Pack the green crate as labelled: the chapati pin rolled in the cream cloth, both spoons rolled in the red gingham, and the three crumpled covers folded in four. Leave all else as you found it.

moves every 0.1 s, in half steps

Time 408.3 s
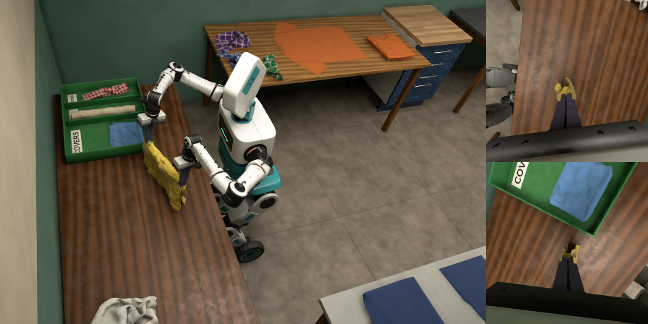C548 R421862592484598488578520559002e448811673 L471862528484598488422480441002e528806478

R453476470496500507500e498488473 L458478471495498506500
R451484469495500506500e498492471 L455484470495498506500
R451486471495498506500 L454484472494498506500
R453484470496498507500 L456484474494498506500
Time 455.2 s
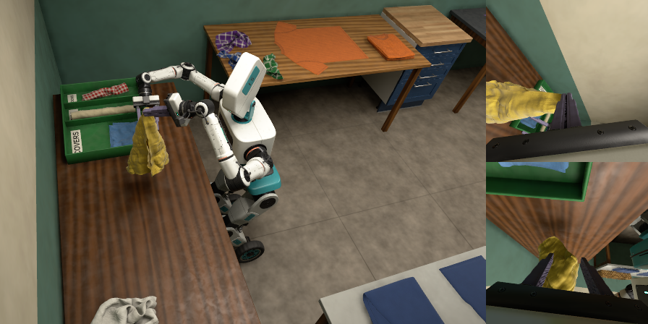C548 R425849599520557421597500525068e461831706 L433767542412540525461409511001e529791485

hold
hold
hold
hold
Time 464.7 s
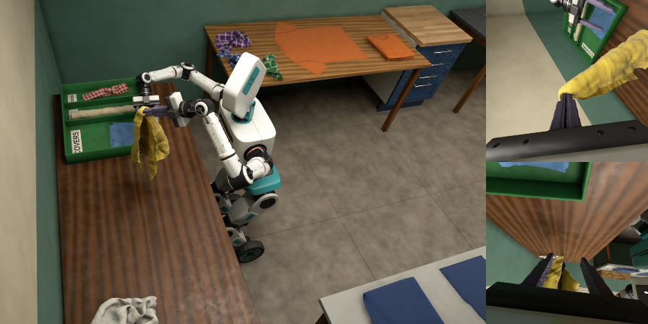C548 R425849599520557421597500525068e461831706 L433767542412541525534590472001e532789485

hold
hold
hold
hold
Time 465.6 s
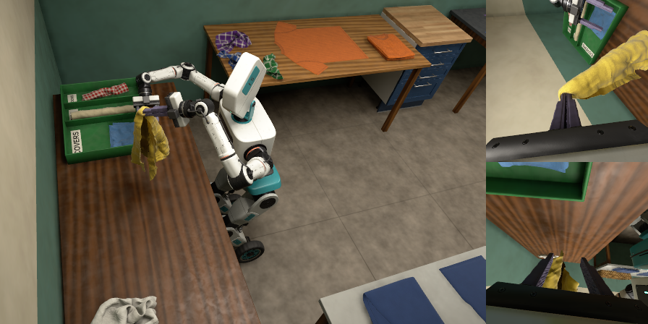C548 R425849599520557421597500525068e461831706 L433767542412541525534590472001e532789485

R500514500 L506514498494500475500
R500516500 L506516500491500471500
R500514500 L506516500491500469500
R500514500 L508514498491498469500
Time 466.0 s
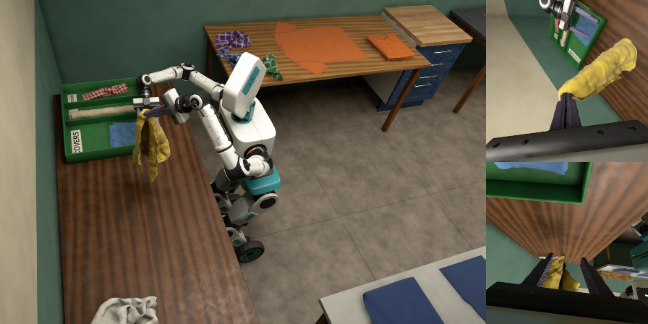C548 R425852599520557421597500525068e461832706 L434770542423560522552579467001e527783493

R500516500 L508516500491498471500
R500516500 L508516500493500471500
R500514500 L508514498493500471500
R498514501 L508514500491498471500
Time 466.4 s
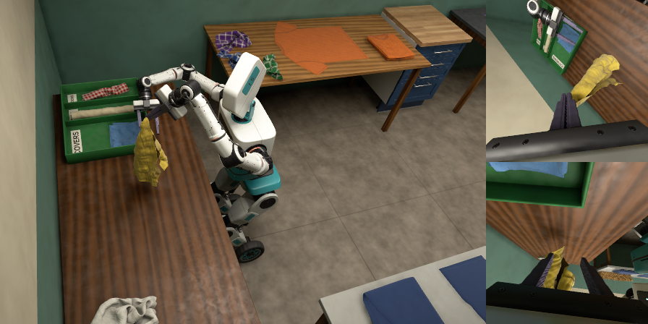C548 R425856599520557421597500525068e461833706 L436773541439577518568563463001e521777505

R499516502 L508514500489498472500
R501516502 L508514498491500469500
R500514500 L508512498491500471500
L506506500
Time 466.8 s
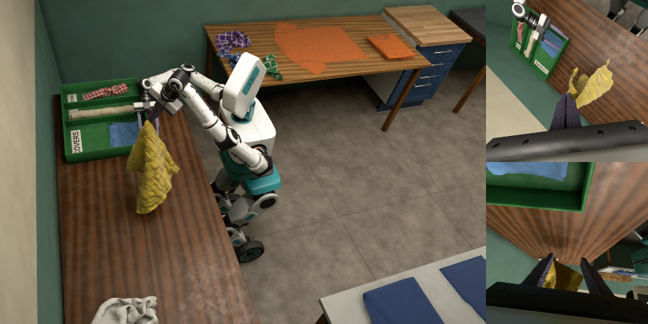C548 R425859599520557420597500525068e461834707 L438776541458590513580543459001e515773525

L504502499499498496500
hold
hold
L499500502498500501500
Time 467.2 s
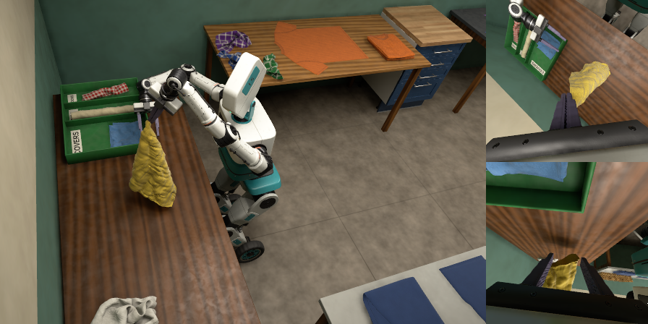C548 R425859599520557421597500525068e461834707 L439777541459591512581542459001e514773526

hold
hold
hold
hold
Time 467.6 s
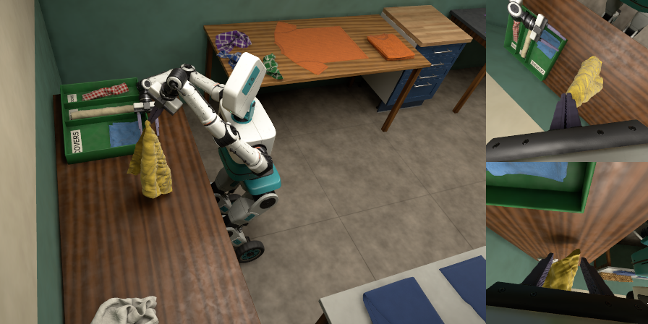C548 R425859599520557421597500525068e461834707 L438777541459591511581542459001e514773526

hold
hold
hold
hold
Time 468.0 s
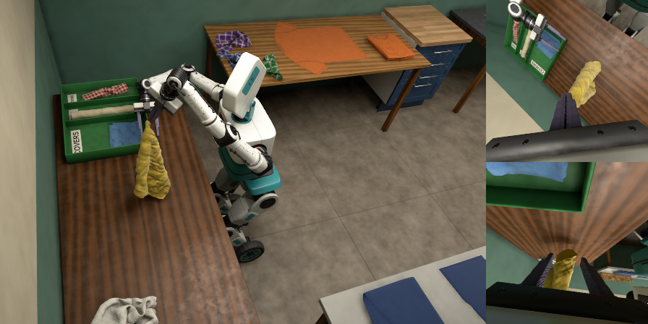C548 R425859599520557421597500525068e461834707 L438777541459591511581542459001e514773526

hold
hold
hold
hold
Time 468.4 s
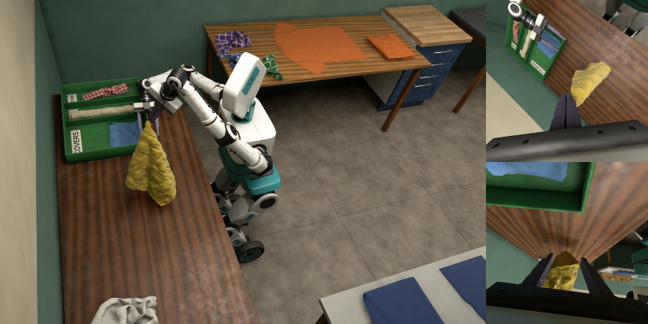C548 R425859599520557421597500525068e461834707 L438777541459591511581542459001e514773526

hold
hold
hold
hold
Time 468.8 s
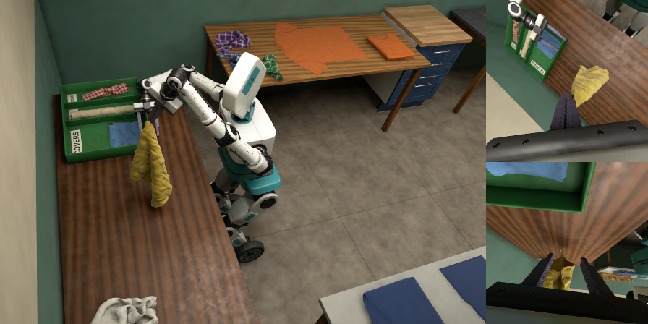C548 R425859599520557421597500525068e461834707 L438777541459591511581542459001e514773526

hold
hold
hold
hold
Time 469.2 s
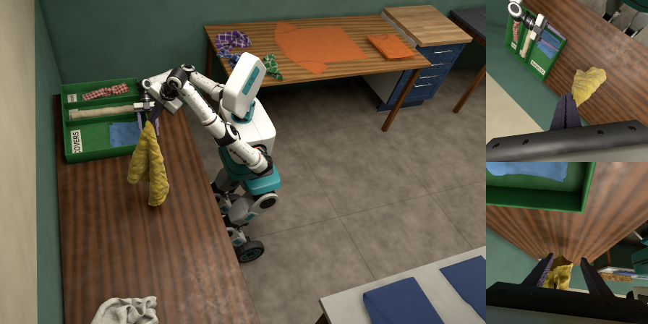C548 R425859599520557421597500525068e461834707 L438777541459591511581542459001e514773526

hold
hold
hold
hold
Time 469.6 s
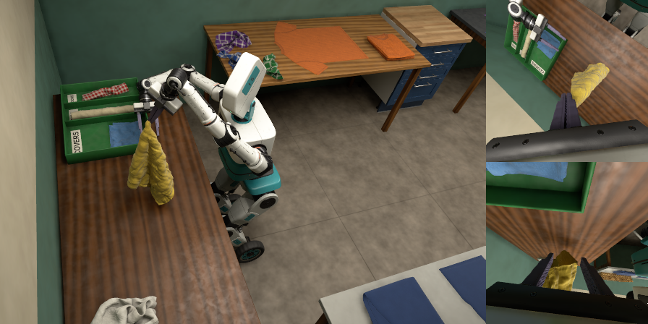C548 R425859599520557421597500525068e461834707 L438777541459591511581542459001e514773526

hold
hold
hold
hold
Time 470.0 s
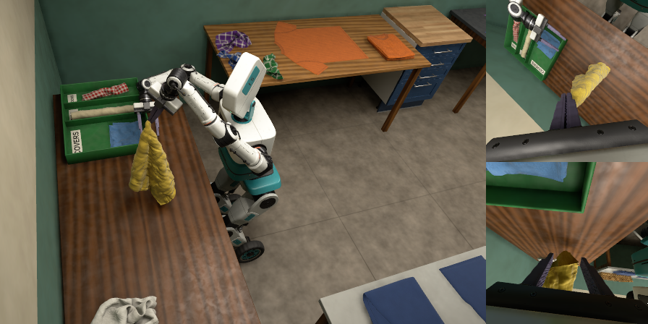C548 R425859599520557421597500525068e461834707 L438777541459591511581542459001e514773526

hold
hold
hold
hold
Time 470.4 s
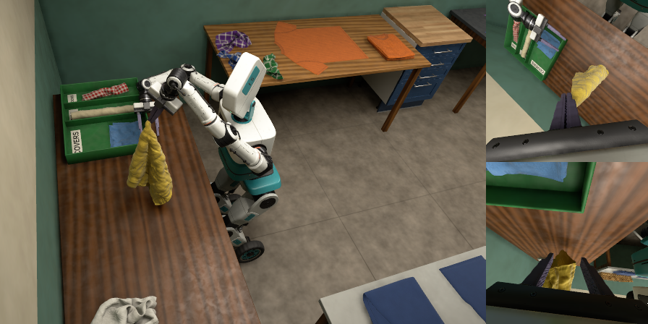C548 R425859599520557421597500525068e461834707 L438777541459591511581542459001e514773526

hold
hold
hold
hold
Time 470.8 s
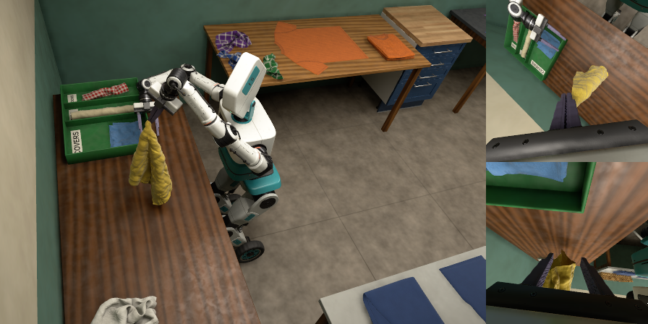C548 R425859599520557421597500525068e461834707 L438777541459591511581542459001e514773526

hold
hold
hold
hold
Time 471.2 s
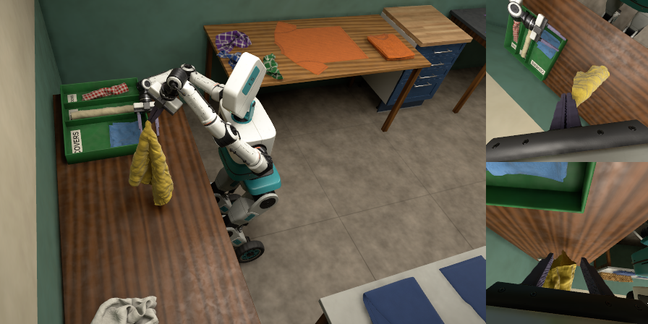C548 R425859599520557421597500525068e461834707 L438777541459591511581542459001e514773526

hold
hold
hold
hold
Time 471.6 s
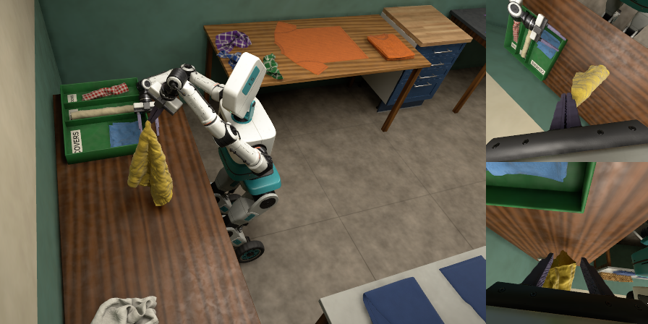C548 R425859599520557421597500525068e461834707 L438777541459591511581542459001e514773526

hold
hold
hold
hold
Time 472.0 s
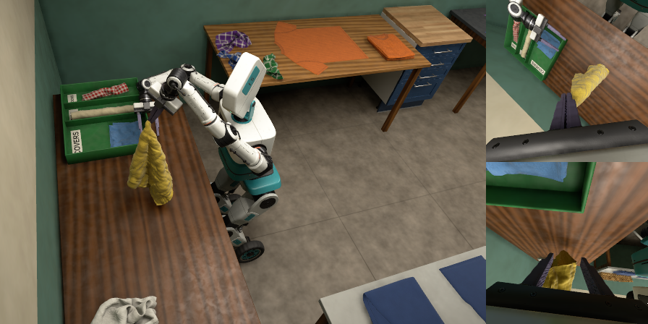C548 R425859599520557421597500525068e461834707 L438777541459591511581542459001e514773526

hold
hold
hold
hold
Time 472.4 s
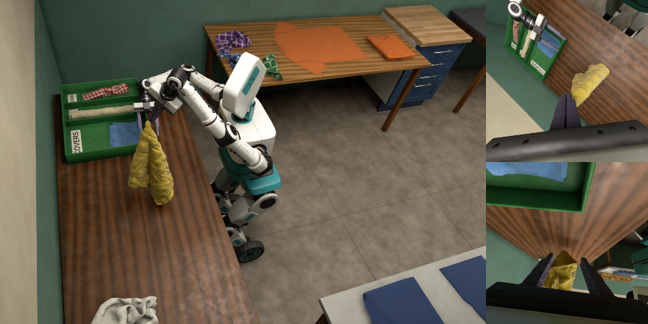C548 R425859599520557421597500525068e461834707 L438777541459591511581542459001e514773526

hold
hold
hold
hold
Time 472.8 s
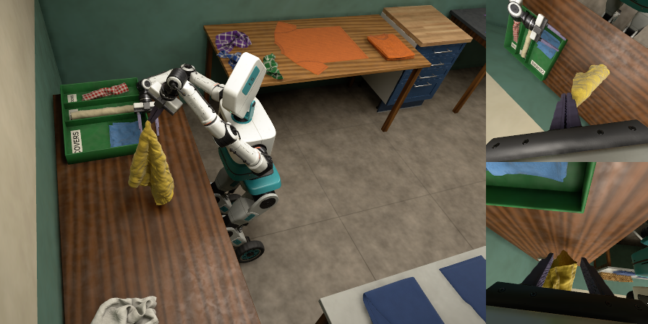C548 R425859599520557421597500525068e461834707 L438777541459591511581542459001e514773526

hold
hold
hold
hold
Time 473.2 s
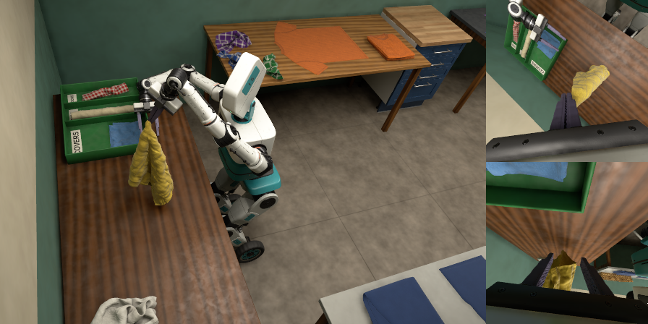C548 R425859599520557421597500525068e461834707 L438777541459591511581542459001e514773526

hold
hold
hold
hold
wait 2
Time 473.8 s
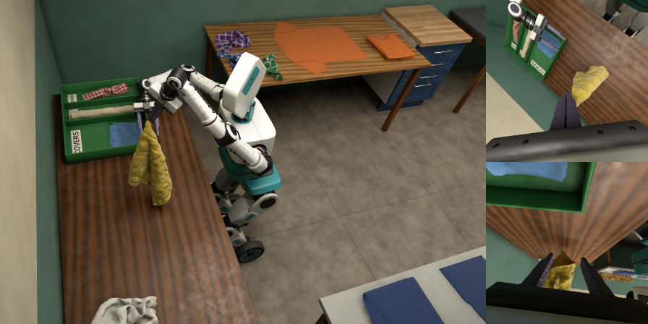C548 R425859599520557421597500525068e461834707 L438777541459591511581542459001e514773526

R493500483500498500504
R486500469498496501507
R484500463498496501500e476496470 L499500498
R484502463498496499510
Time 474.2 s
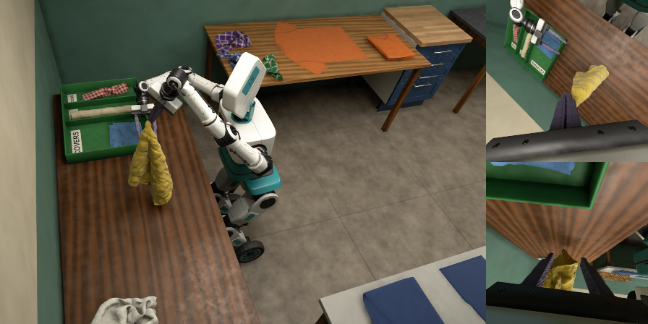C548 R422859594522557421596500527068e458834702 L438777541459591511581542459001e514773526

R484500463498496499500
R484500463498496501513
R483500463498496501500
R483500465
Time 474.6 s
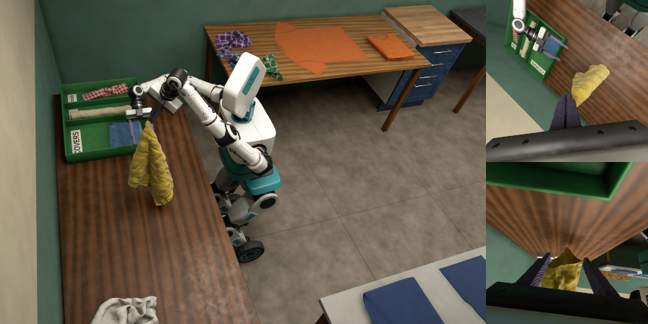C548 R419860585526555421595500531081e452835693 L439777541459591511581542459001e514773526

R485500465498496501500
R486498467498496501500
R492500480
R498500492500500500503
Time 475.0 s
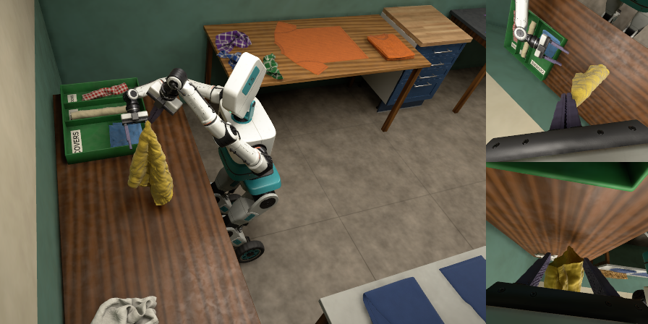C548 R416860579528554421594500533081e449835686 L438777541459591511581542459001e514773526

hold
hold
hold
hold
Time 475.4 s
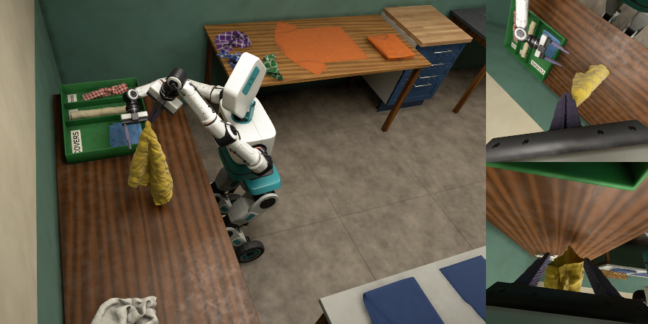C548 R416859579528554421594500533084e449835685 L438777541459591511581542459001e514773526

hold
hold
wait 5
R503496497500496500497 L502500501498508501500
R509492495498492499496 L505500503494516502500
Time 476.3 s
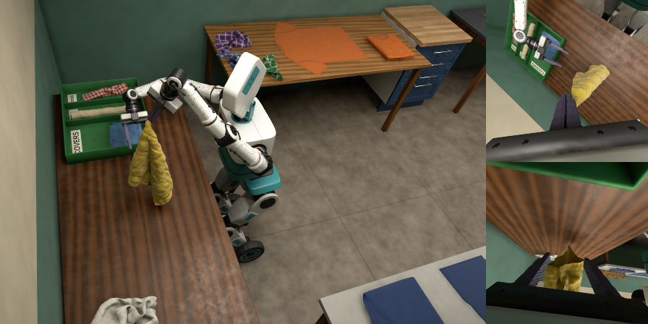C548 R416859578529554421594500535084e448835685 L439777541459591512579542455001e514773526

R514492492498490499500 L506500500492518500500
R514492492498492499500 L507500502492518500500
R512492492498492499500 L506500505492518502500
R512492492498490501496 L507500502492516502500
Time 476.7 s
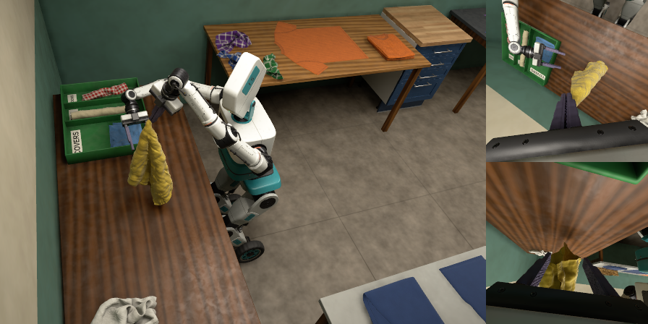C548 R419857577535552422591500541076e447835682 L440777542460591512572540442001e515773524

R512492490500490500500 L506500500492516502500
R510490493499492498500e496492487 L507500502492518502500
R512490492498492499500e497490490 L507500502492518502500
R512492492498490499496e495494485 L507500502492518502500
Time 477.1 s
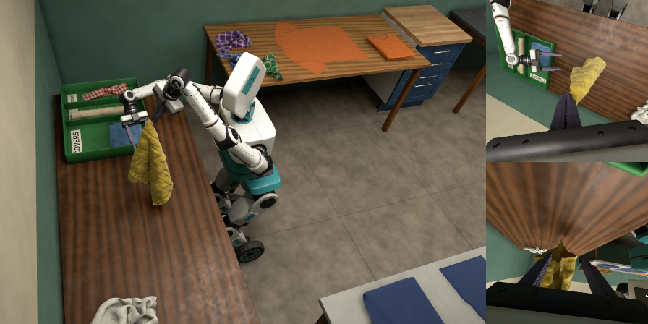C548 R422855575541551425588500548072e446834679 L442777542459591512562537431001e515773522

R512494492498490499500e495502483 L505500503492518500500
R512492492498492501500 L505500503492518500500
R510492493500492500500 L507500502492516502500
R510492493499492498500 L506500500492516502500e511498488
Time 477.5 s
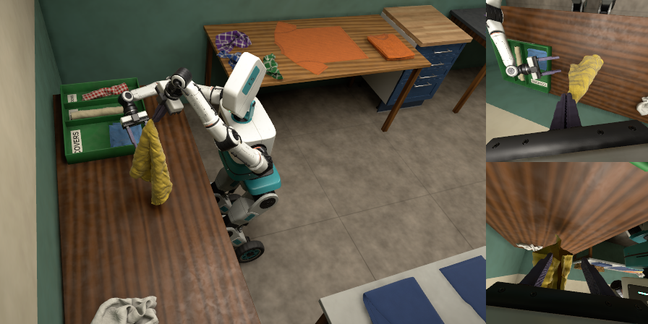C548 R425853573546550427584500554072e445834675 L443777543460591512552533421001e516773521

hold
R502500499498498501497 L501500502498504501500
R501500502
R500500500500500500500
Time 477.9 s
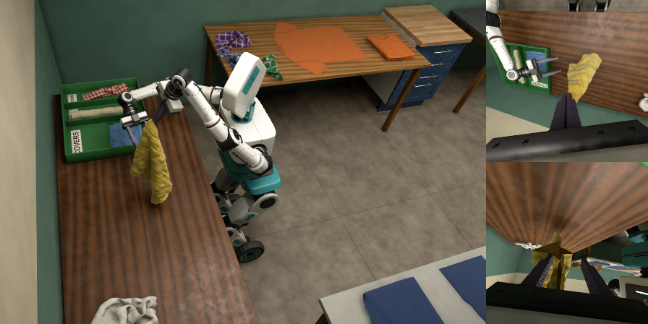C548 R425853573547550427584501555069e445834674 L443777543460591512549532419001e517772520

hold
hold
hold
hold
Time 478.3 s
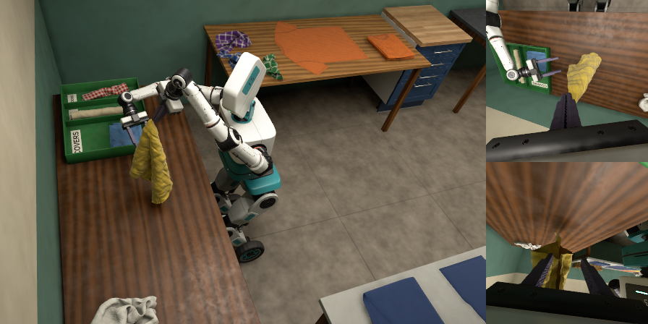C548 R425853573547550427584500555069e445834674 L443777543460591512549532419001e517773520

hold
hold
hold
hold
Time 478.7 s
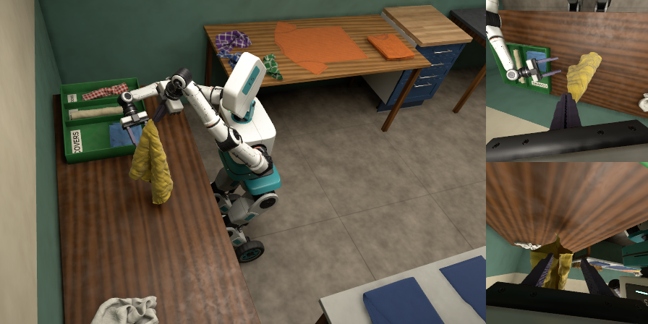C548 R425853573547550427584500555069e445834674 L443777543460591512549532419001e517773520

hold
hold
hold
hold
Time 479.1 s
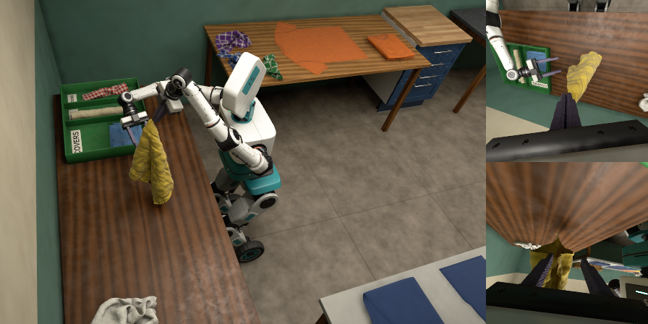C548 R425853573547550427584500555069e445834674 L443777543460591512549532419001e517773520

hold
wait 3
R498498488500500500493
R498498473500500500486
R498498467
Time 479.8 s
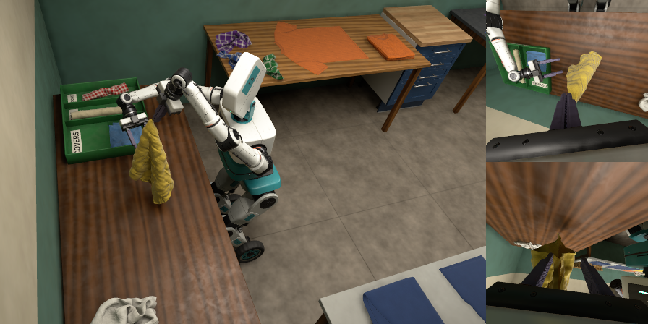C548 R425853569548550428584500555069e444834672 L443777543460591512549532419001e517773520

R496498468500500500479
R497498470
R499498469
R506502471
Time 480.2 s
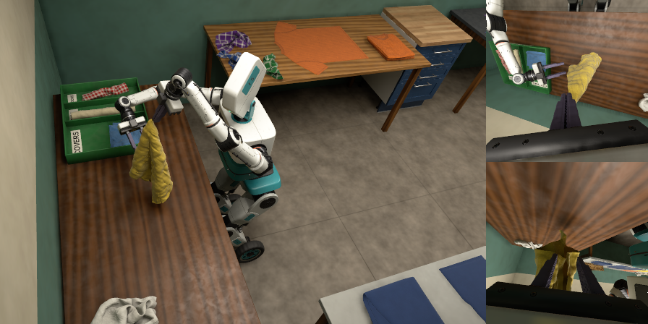C548 R425853562548550428583500555048e443833665 L443777543460591512549532419001e517773520

R514506471500500500497
R517510472
R518510471e500498492
R517510472
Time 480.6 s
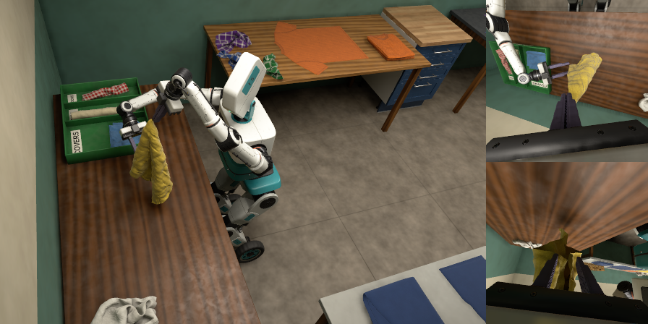C548 R428855556548550428583500555045e443834662 L443777543460591512549532419001e517772520

R515508474
R510506484
R505502494
hold
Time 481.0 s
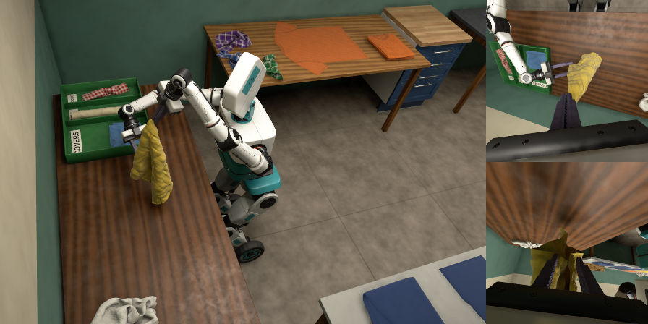C548 R430856553548550428583500555045e443834660 L443777543460591512549532419001e517772520

hold
hold
hold
hold
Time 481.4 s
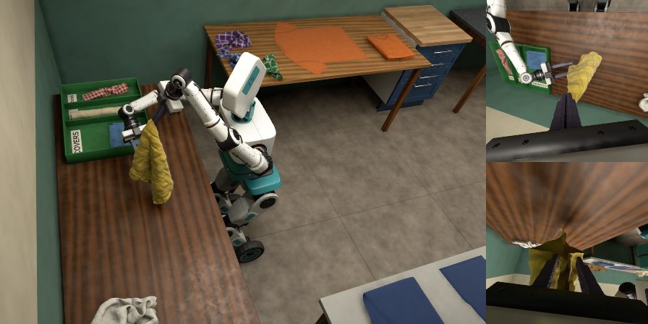C548 R430856553548550428583500555045e443834660 L443777543460591512549532419001e517773520

hold
hold
hold
hold
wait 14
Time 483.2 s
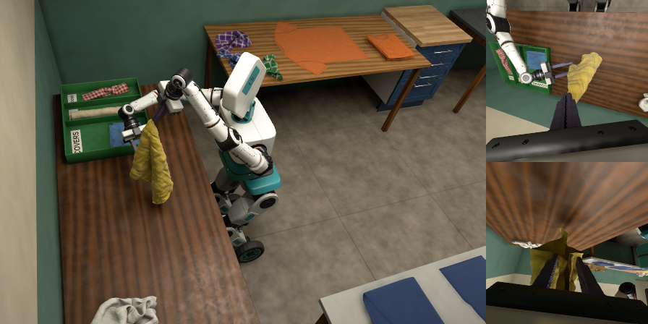C548 R430856553548550428583500555045e443834660 L443777543460591512549532419001e517772520

R501502496500500500491
R504504493500500500479
hold
hold
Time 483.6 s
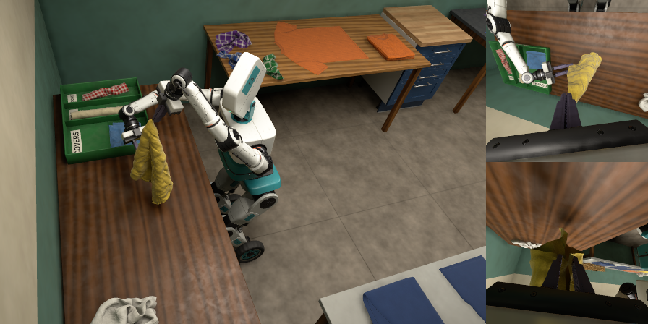C548 R431856552548550428583500555024e443835660 L443777543460591512549532419001e517772520

hold
hold
hold
R500500500500500500488
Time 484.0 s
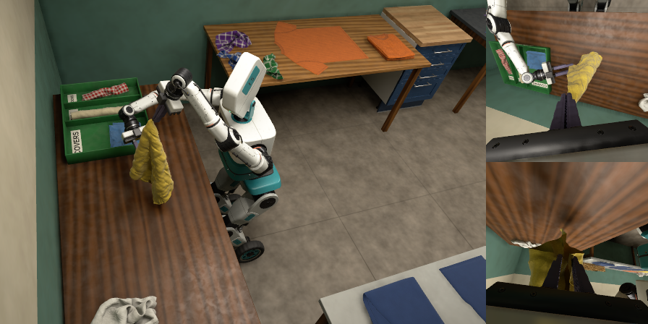C548 R431856552548550428583500555014e443835660 L443777543460591512549532419001e517772520

hold
R500500500500500500488
hold
hold
